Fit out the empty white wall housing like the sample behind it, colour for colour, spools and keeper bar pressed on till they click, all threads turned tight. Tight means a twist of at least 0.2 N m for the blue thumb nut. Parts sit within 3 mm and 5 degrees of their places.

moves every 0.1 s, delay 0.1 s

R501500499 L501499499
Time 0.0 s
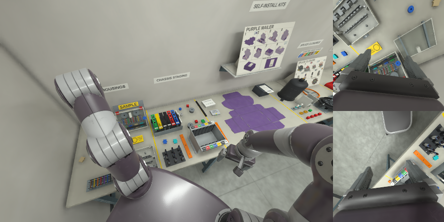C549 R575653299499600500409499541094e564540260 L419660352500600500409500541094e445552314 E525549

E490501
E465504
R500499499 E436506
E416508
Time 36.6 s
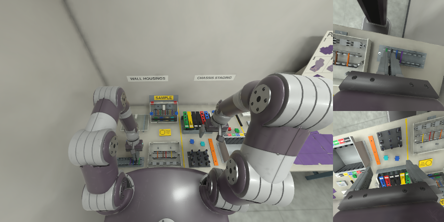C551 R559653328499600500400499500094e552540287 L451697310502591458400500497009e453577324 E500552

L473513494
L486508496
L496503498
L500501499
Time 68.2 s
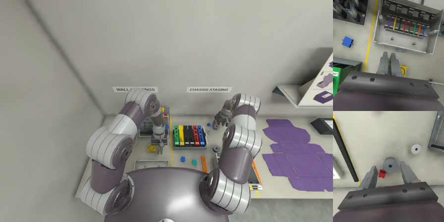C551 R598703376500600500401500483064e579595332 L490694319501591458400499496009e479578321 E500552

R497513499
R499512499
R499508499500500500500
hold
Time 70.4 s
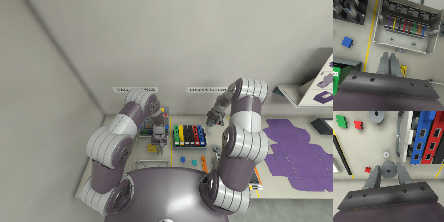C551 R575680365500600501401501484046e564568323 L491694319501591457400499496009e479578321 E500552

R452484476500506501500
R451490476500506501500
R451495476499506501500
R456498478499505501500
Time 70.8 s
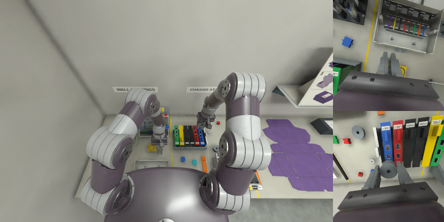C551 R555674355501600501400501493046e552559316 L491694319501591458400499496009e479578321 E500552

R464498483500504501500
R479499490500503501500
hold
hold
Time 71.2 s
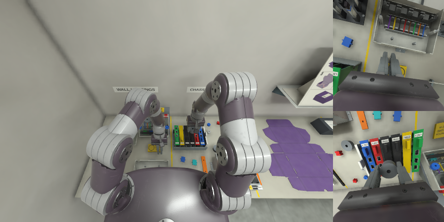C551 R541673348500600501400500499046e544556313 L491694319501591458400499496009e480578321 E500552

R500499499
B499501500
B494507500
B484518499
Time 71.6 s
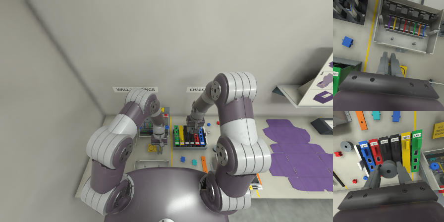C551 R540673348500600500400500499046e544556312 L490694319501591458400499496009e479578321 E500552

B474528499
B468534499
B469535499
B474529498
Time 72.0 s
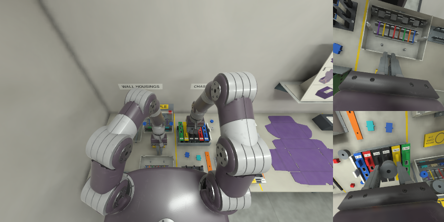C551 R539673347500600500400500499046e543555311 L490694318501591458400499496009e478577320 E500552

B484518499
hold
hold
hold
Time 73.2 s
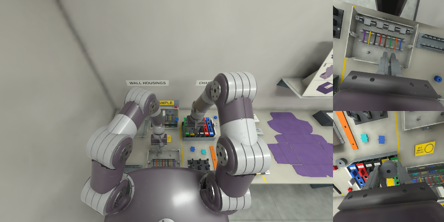C551 R540673348500600500400500499046e544556313 L489693319501591458400499494009e478577320 E500552

R497498497 L467495503506485504500
R488498494 L465496504506484504500
R478499489 L465496505506484504500
R466505483 L464496505506484504500
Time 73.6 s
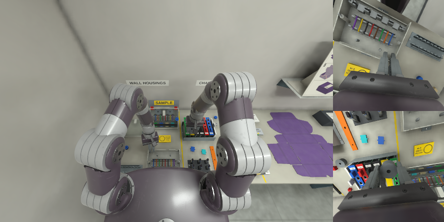C551 R538673347500600500400500499046e543556312 L476691321505594466404496473009e467571320 E500552

R458512479 L464496505507484505500
R455516478 L464497505507484505500
R455518478 L464496505506484505500
R456519478 L464496504506484505500
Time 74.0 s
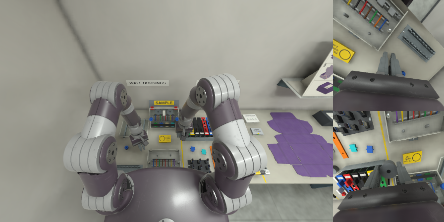C551 R522678339501600500400501499046e532557311 L461689324507597477414494450009e456567318 E500552

R456520477 L464496505506484504500
R456519477 L464496505506484504500
R456519478 L464496505506484505500
R456519478 L465496504506483505500
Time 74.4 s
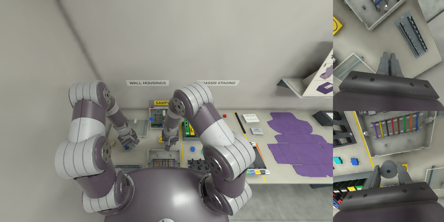C551 R503686329501600500400501499046e517564309 L445688327506599488429496430009e444565314 E500552

R458519479 L465496505506484505500
R469518484 L469496504506486505500
R481517489 L476496503505489504500
R492511495 L487498501502494502500
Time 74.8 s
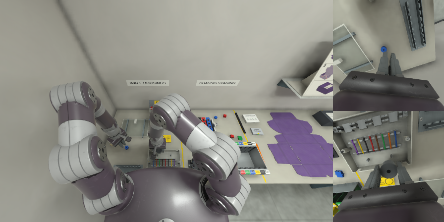C551 R487695321501600500400501499046e504572306 L430686329502600498448499415009e436563311 E500552

R499504498
hold
hold
hold
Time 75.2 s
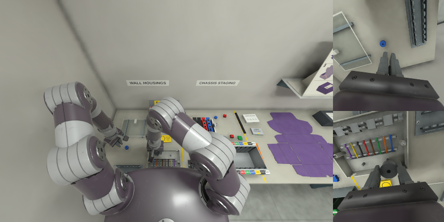C551 R484698320500600500400500499046e501574306 L426686329500600499453500412009e434563310 E500552

hold
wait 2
R502499500 L502498500
hold
R502500499500501500500
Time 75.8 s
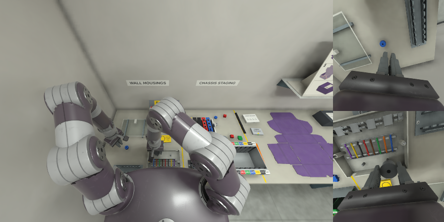C551 R484698320500600500400500499046e501574306 L427686330500600499453500412009e434563310 E500552

hold
hold
R501503498
R502508496
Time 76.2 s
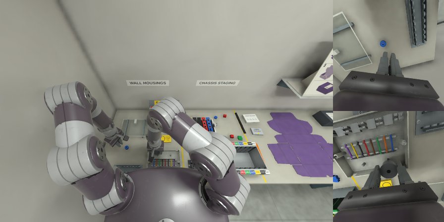C551 R485698320500600500400500500046e501575306 L427686330500600499453500412009e435563310 E500552

R502510495
R501510495499500501500
R501511497
R501513498
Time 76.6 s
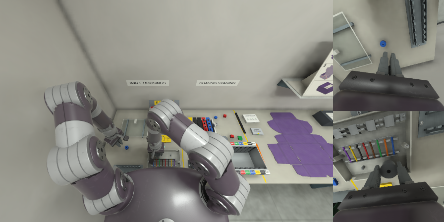C551 R485702318500600499400500500046e500578307 L427686330500600499453500412009e435563310 E500552

R501513498
R501512498
R501511499
R501511499
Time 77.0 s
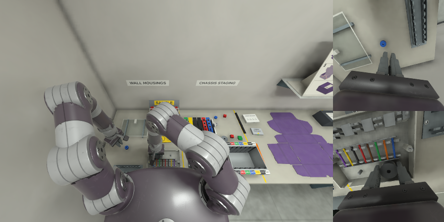C551 R485708318500600499400500500046e498583308 L427686330500600499453500412009e435563310 E500552

R502512499
hold
hold
hold
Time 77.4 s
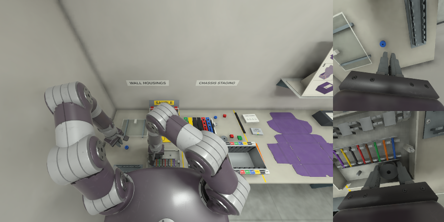C551 R485709319499600500400499500046e498584309 L426686330500600500453500412009e434563311 E500552

hold
R502502498
R502497498
R502496498 L501499500
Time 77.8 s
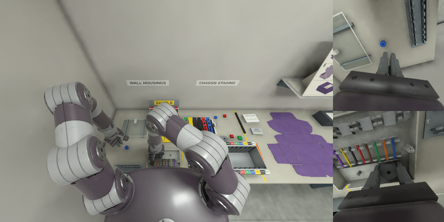C551 R485709318499600500400499500045e498584308 L427686330500600499453500412009e434563310 E500552

hold
hold
hold
hold
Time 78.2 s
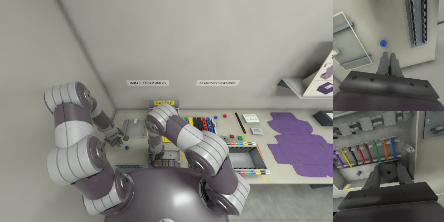C551 R485709318499600499400499500045e498584308 L427686329500600499453500412009e435563309 E500552

hold
hold
R502496499500501499512
hold
hold
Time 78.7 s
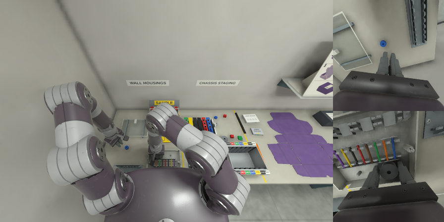C551 R485709318500600499400500501057e498584308 L427686329500600499453500412009e435563309 E500552

R501499499500500500500
R500495499
R500486499
R507478501500498500500
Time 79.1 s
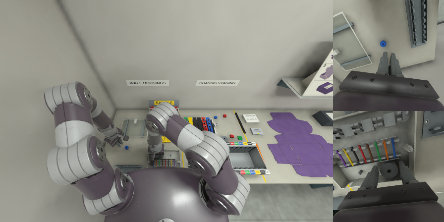C551 R485706318500600499400500501057e498583308 L427686330500600499453500412009e435563310 E500552

R519472504500494500500
R533473507500491500480
R544480510500488500500
R550485512500485500500
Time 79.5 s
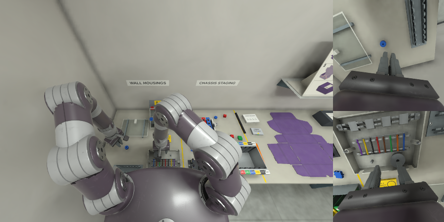C551 R495696321499600500400499491037e506572308 L427686330500600499453500412009e435563310 E500552

R551487512500485499500
R552487511500485499500
R552486511500485499500
R552486511500485499500
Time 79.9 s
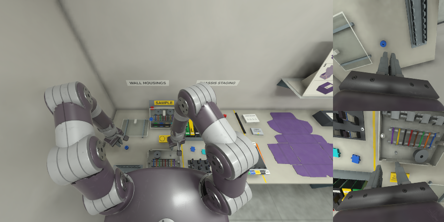C551 R516690326499600499405499468037e523566312 L427686330500600499453500412009e434563310 E500552

R553486512500485499500
R553486512500485499500
R552486512500485499500
R552486512500484499500
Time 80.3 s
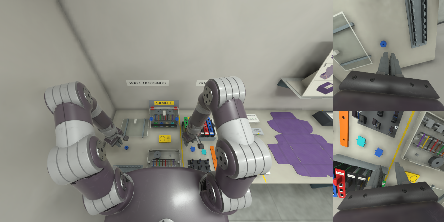C551 R538684332499600499415499448037e540560314 L426686330500600499453500412009e434563310 E500552

R552486512500484499500
R553488512500485499500
R553490512501485498500
R553493512501485498500
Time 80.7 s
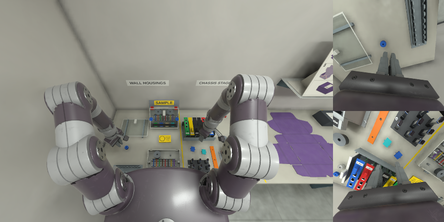C551 R560678338499600499429499430037e555557312 L426686330500600499453500412009e434563310 E500552

R554497512500484499500
R552505511500485499500
R550516511500486499500
R548523511500486499500
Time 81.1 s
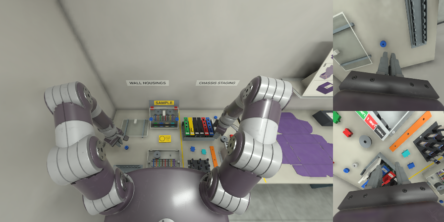C551 R582679344499600500447499415037e569560312 L426686330500600500453500412009e434563310 E500552

R547525510500486499500
R547525510501486499500
R547525510501486499500
R546526510501486499500
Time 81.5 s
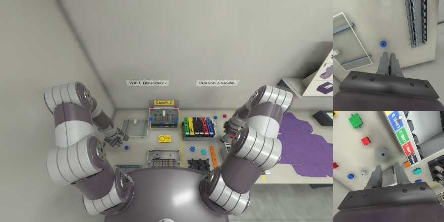C551 R602690349499600500466499406037e582572317 L426686330500600500453500412009e434563310 E500552

R545526510500487499500
R540522509500488499500
R532517507501490498500
R521511504501494498500
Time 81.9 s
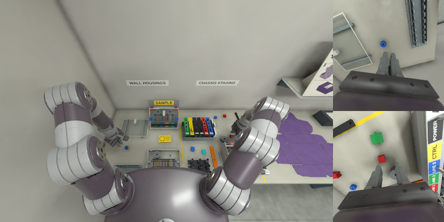C551 R620700354499600499484499401037e593588320 L426686329500600499453500412009e433563309 E500552

R509504502
R502500500
hold
hold
